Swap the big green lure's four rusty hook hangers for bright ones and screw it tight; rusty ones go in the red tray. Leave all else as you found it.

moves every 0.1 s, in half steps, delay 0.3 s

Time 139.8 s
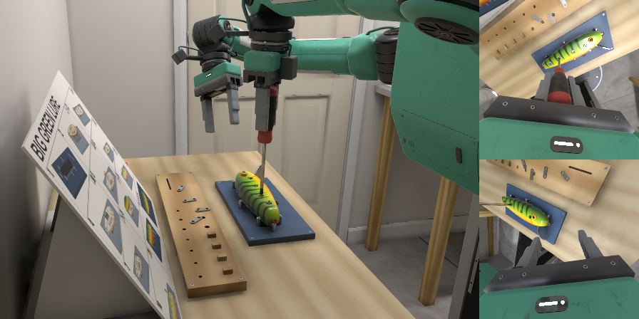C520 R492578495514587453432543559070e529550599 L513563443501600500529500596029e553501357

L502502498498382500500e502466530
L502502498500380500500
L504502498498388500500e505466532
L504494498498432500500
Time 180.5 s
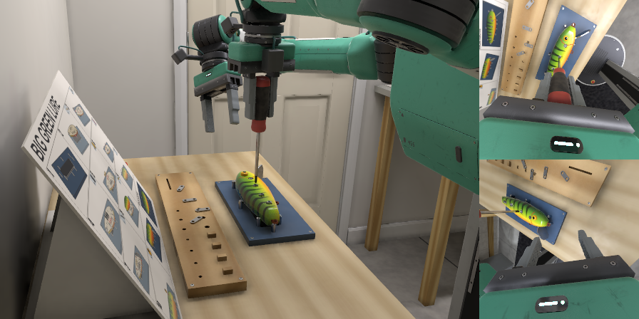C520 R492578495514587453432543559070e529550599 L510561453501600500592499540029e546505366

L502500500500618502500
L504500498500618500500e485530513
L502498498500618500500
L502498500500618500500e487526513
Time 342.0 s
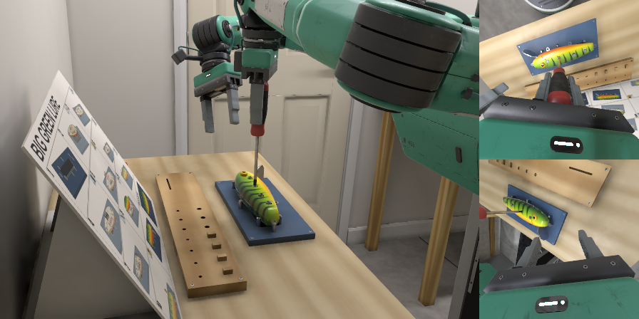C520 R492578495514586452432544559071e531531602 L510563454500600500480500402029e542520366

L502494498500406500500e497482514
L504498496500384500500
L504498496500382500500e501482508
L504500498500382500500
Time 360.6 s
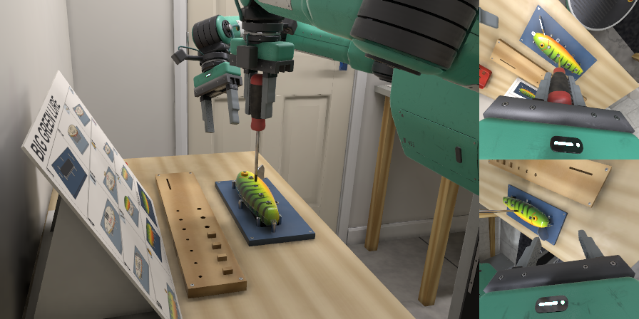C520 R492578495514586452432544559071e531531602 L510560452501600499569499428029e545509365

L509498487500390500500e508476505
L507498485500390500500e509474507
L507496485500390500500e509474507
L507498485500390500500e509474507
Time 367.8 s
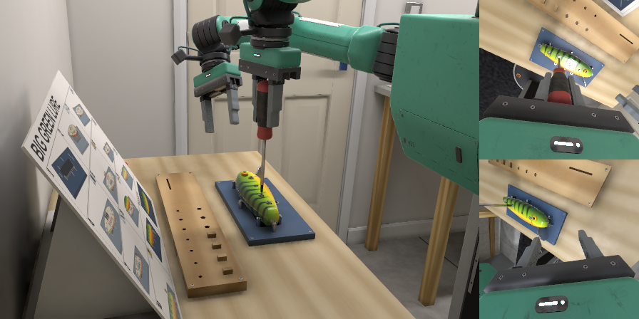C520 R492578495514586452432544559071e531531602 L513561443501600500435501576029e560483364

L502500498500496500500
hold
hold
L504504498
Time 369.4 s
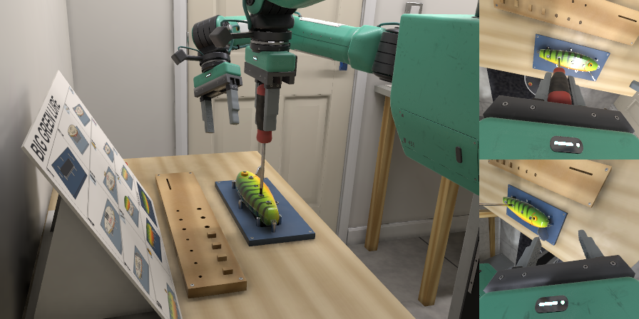C520 R492578495514586452432544559071e531531602 L513563443501600500468500595029e558489361

L504504498500620500500e476544500
L502504498502620500500
L502504498502620498500e478542504
L502504498500620500500
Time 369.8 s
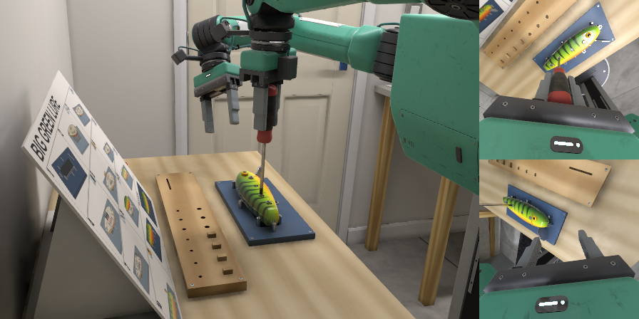C520 R492578495514586452432544559071e531531602 L513563443501600499554500584029e554497358

L504504498500620500500e478540506
L504504498500620500500
L504504498500620500500e481538508
L502504498500620498500
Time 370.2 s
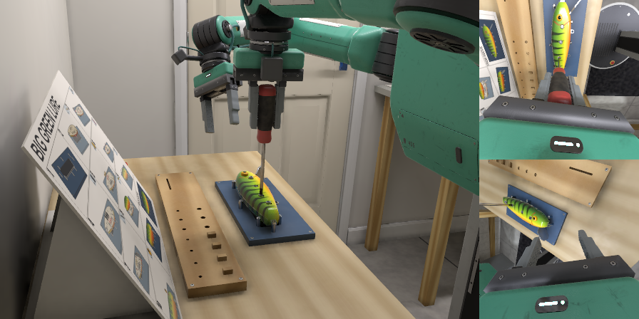C520 R492578495514586452432544559071e531531602 L512563443501600499600499500029e552505357

L502504498500620498500e483530511
L504504498500620500500
L504504498500620500500
L504504498500620498500e483532513
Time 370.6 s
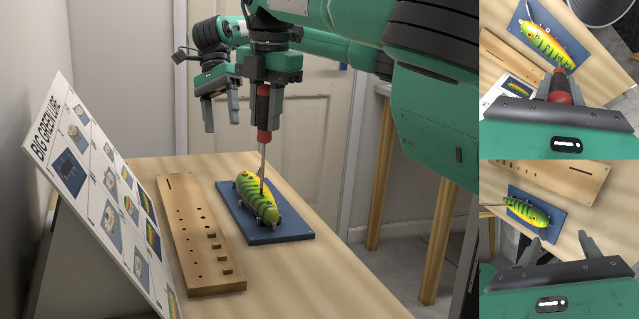C520 R492578495514586452432544559071e531531602 L512563443501600499563499422029e550512356

L502504498500612498500
L502496500500570500500
L502490498500518500500
L504490498500456500500e495484514
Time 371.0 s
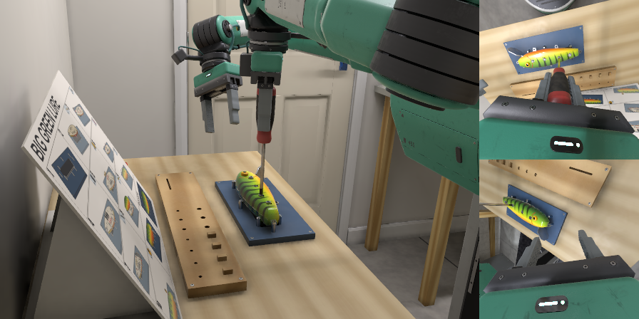C520 R492578495514586452432544559071e531531602 L512563443501600500479500402029e548517356

L504494498500408500500e499476512
L504498498500386500500
L504498496500382500500e499480512
L504498496500382500500
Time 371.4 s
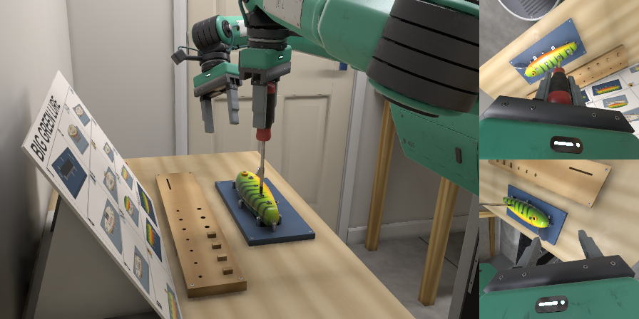C520 R492578495514586452432544559071e531531602 L512562443501600500464500407029e548517356

L504498498500382500500e499474514
L506500500500382500500
L506500498500382500500e501472516
L506500498500380500500
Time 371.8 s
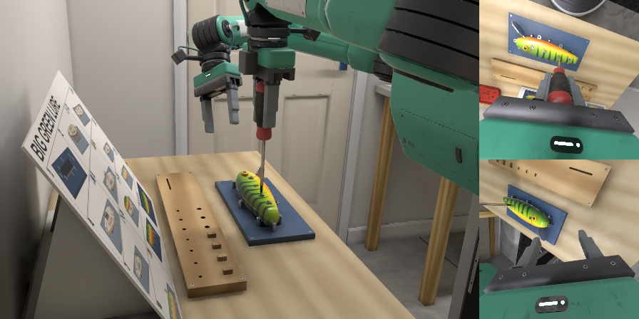C520 R492578495514586452432544559071e531531602 L512561442501600500548499412029e550512356

L504498500500380500500
L506498500500382500500e500472520
L504500500500382500500
L504498500500382500500e504468520
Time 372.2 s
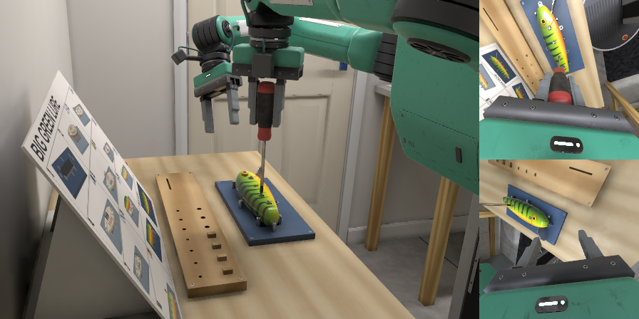C520 R492578495514586452432544559071e531531602 L512561442501600500596499471029e552505356

L504500500500382500500
L504498500500382500500e504466526
L504500500500382500500
L502498500500380500500e504464530
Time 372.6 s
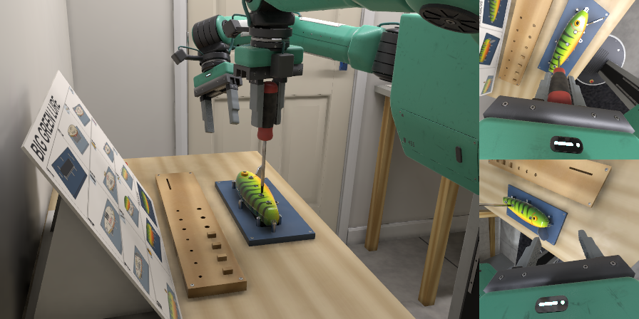C520 R492578495514586452432544559071e531531602 L513561442501600500576499565029e555498358

L502500500500380500500
L502498500500382502500e505464534
L502500500500382502500
L502498500500382500500e507462540
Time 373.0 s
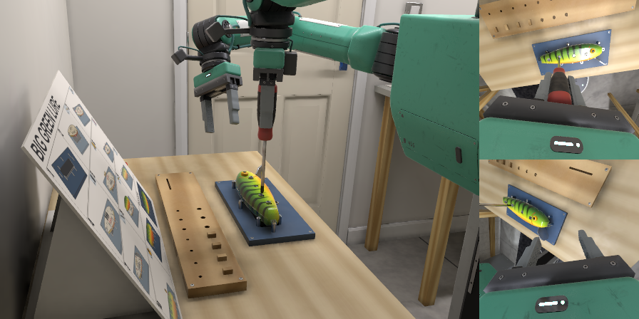C520 R492578495514586452432544559071e531531602 L513561443501600500497500600029e558489361

L502500498500390500500
L502498498500430502500
hold
hold
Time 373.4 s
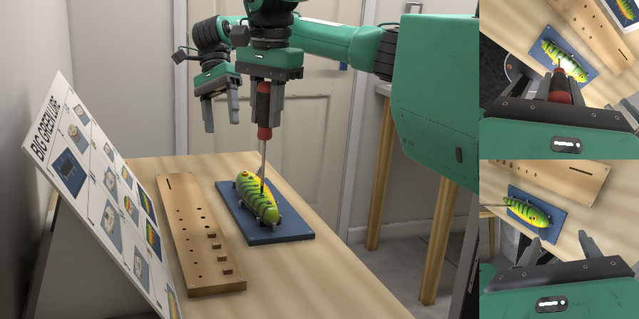C520 R492578495514586452432544559071e531531602 L513561443501600500420501560029e562480366

L502500498500500500500
hold
L502504500
L502508498
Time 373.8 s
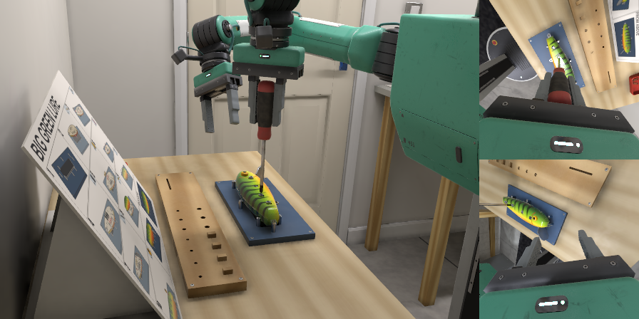C520 R492578495514586452432544559071e531531602 L512561443501600500406501533029e564476368

L504508498
L504508498500508500500
L504506498500548500500e476526500
L502504496500592500500
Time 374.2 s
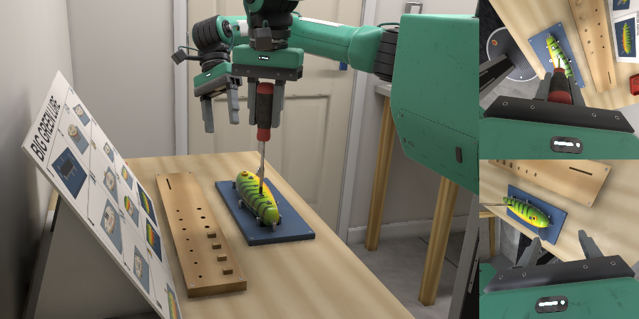C520 R492578495514586452432544559071e531531602 L512562443501600499406501533029e563477369

L502504496500616500500e467552485
L504504496502620500500
L504504498500620500500e471550490
L504504498500620500500
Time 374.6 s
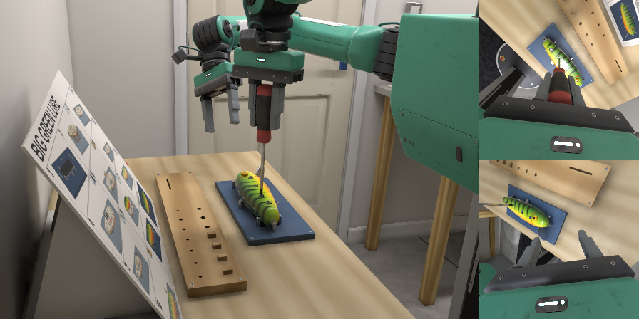C520 R492578495514586452432544559071e531531602 L512563443501600499416501555029e561481366

L504504498500620500500e472548496
L504504498500618500500
L504504498500618500500e474546498
L504504498500620500500
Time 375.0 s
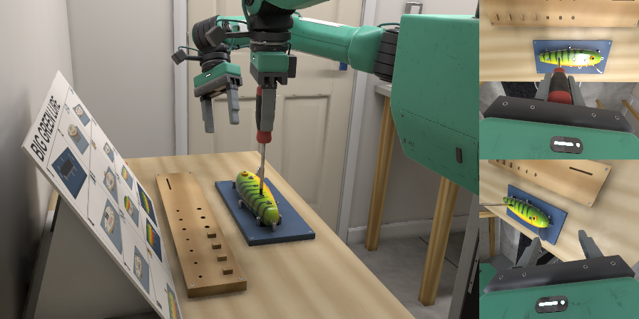C520 R492578495514586452432544559071e531531602 L512563443501600500490500600029e557490361

L502504498500622500500e476544502
L502504498500620500500
L502504498500620500500e478538506
L504504498500620500500
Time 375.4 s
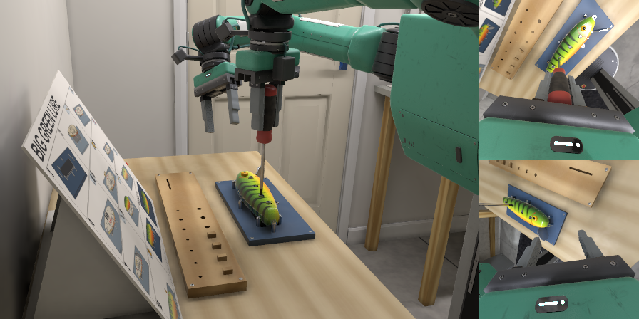C520 R492578495514586452432544559071e531531602 L513563443501600500571500571029e554499358

L504504498500618500500e480538506
L502504498500620500500
L502504498500620500500e483534507
L502504498500620500500
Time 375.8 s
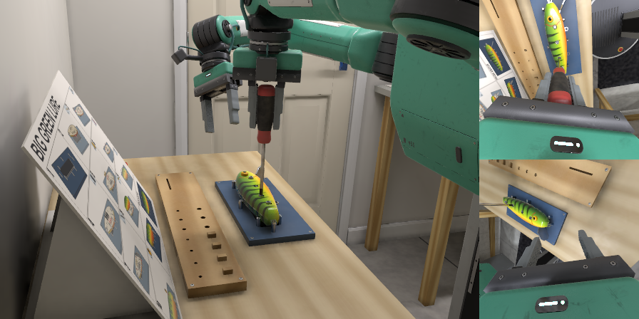C520 R492578495514586452432544559071e531531602 L512563443501600499599499489029e551506357

L502504498500620500500e483534509
L502504498500620500500
L504504498500620500500e485528511
L504504498500612500500
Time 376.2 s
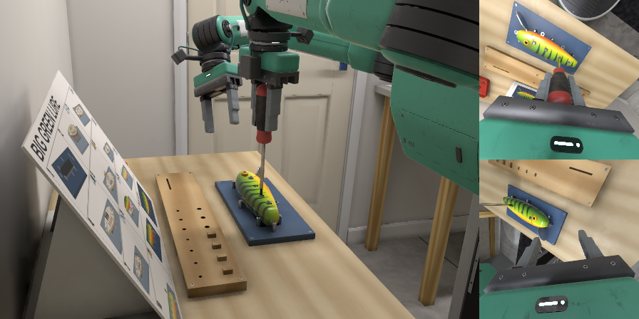C520 R492578495514586452432544559071e531531602 L512563443501600500544499410029e549512356

L502496498500570500500
L502490498500518500500
L502490498500456500500e495484514
L504494500500408500500e499476512
